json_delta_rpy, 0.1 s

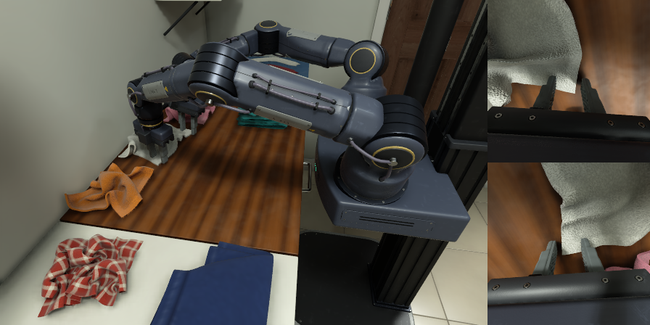R 619 -113 822, 10 1 -99, 96 -25 10, 36. L 652 57 822, 8 -7 -99, -94 33 -10, 37. Base. Camera 229 719 1349, 18 -78 -61, -98 -21 -3

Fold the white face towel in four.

{"right": {"position": {"x": -0.8, "y": -0.2, "z": -2.2}, "rotation": {"roll": -0.3, "pitch": -0.3, "yaw": -0.4}}, "left": {"position": {"x": 0.0, "y": 0.4, "z": -3.1}}}
